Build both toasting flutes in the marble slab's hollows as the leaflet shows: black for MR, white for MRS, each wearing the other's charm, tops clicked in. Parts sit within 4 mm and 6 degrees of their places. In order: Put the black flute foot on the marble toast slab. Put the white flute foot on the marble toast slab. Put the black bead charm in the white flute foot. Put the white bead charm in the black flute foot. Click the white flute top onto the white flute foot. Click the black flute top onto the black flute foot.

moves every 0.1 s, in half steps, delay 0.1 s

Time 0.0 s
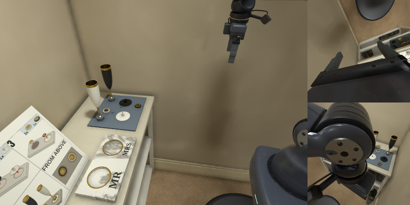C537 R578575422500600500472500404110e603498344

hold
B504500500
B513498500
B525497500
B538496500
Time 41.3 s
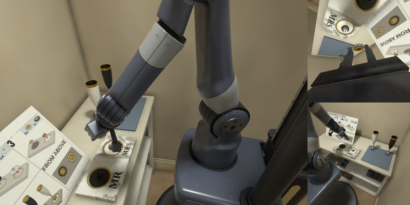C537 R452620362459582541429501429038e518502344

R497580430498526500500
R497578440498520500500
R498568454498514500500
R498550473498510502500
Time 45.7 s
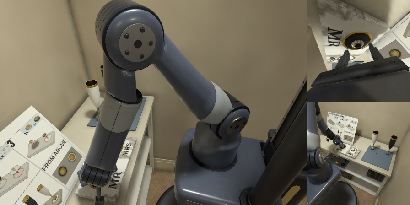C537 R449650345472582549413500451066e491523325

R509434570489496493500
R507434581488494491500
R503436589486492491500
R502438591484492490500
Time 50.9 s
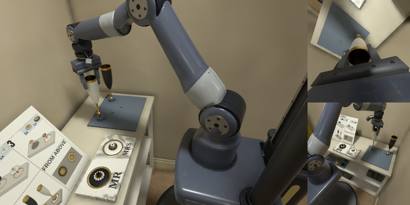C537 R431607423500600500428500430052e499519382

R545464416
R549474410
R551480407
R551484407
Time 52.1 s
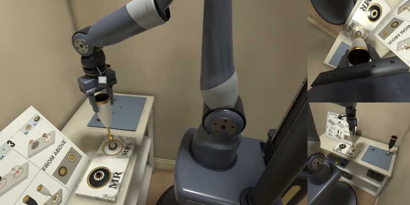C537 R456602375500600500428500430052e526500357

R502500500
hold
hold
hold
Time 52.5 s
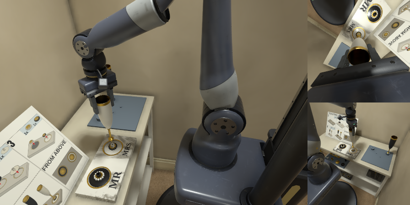C537 R456603375500600500428500430052e526500357

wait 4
R500500502
hold
hold
hold
R502514502
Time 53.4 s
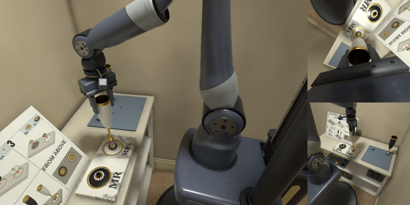C537 R456603375500600500428500430052e525500357

R502526502
R502528502
R502522500
R502520500
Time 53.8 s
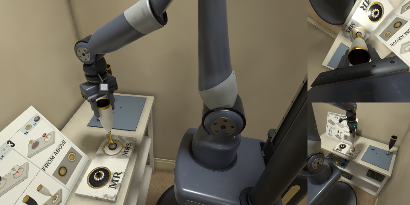C537 R456608376500600500428500430052e523501358

R500522500
R500526500
R502530498
hold
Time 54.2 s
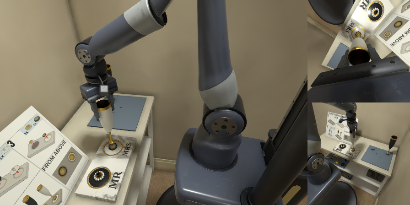C537 R456608376499600501428500431053e522501358

hold
hold
hold
R504508501
R504494501
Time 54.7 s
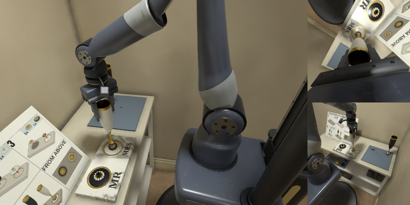C537 R456609376499600501428500430052e522501358

R502480500
R500470500
R502472498
R502480500
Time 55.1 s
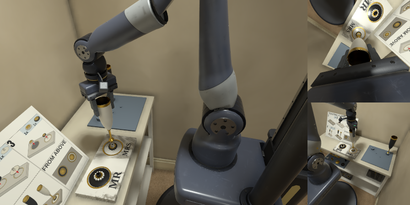C537 R456605376500600500428500430052e524501357

R502488500
hold
hold
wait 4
R500518502
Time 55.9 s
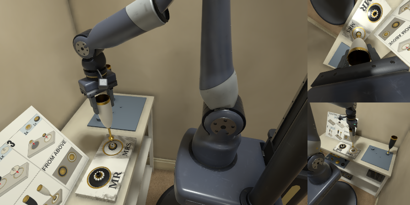C537 R456603376500600500428500430052e525500357

R500536502
R500534500
R500524500
R502520500
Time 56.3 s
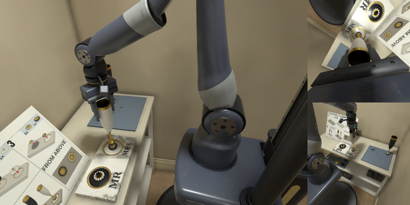C537 R456609376500600500428500430052e522501358

R502520500
R502514500
R502510500
hold
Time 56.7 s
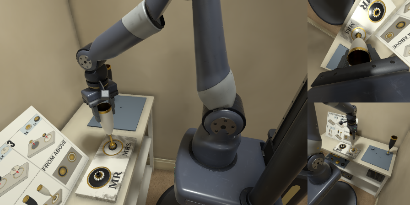C537 R456612376500600500428500430052e520502358

hold
R502510500
R502514500
R502518500500500498500
R502518500
R502518500
hold
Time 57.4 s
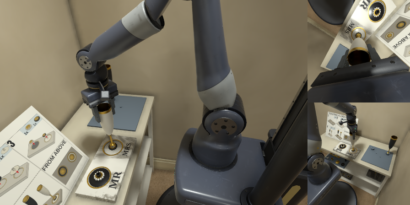C537 R456613376500600500428500430052e519502358

hold
R502512500
R502504500
R502498500500500500500
R502494500
R502494500
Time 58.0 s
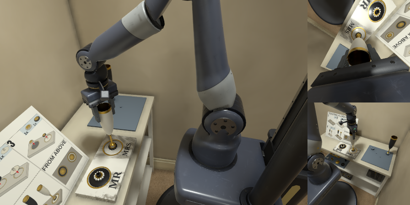C537 R456612376500600501428500430052e520502358

hold
R502498500
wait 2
R502488500
R502478500
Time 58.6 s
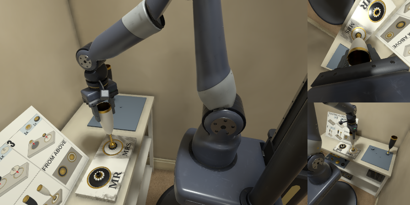C537 R456612376500600500428501430052e520502358

R502472500
R502472500
R500476500
R502482500
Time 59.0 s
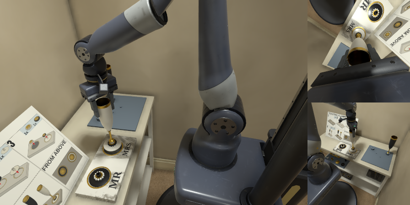C537 R456606376500600501428500430052e523501357

R502490500
hold
hold
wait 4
R500512500
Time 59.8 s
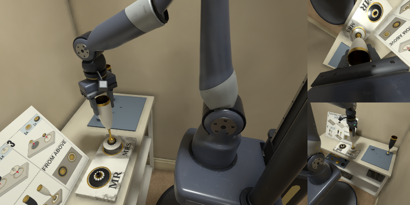C537 R456604376500600501428501430052e524500357

R500526500
R500532500
R502530500
R502522500
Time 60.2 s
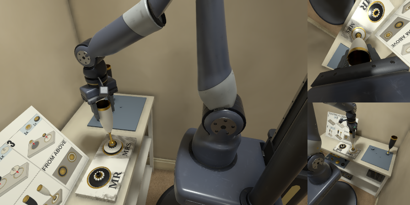C537 R456610375500600501428501430052e522501358

R502516500
R500508500
hold
hold
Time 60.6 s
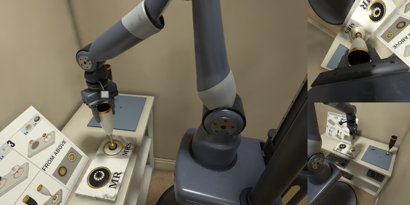C537 R456613375500600501428501430052e520502358

R502500500498500500520
hold
hold
hold
hold
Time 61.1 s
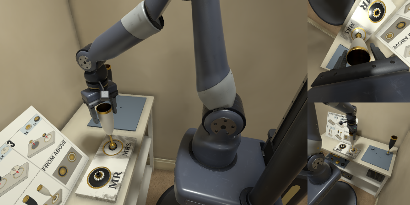C537 R456613375501600500428500430072e519502358

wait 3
R502488500500500502503
R502472500
R502456500
R500448502
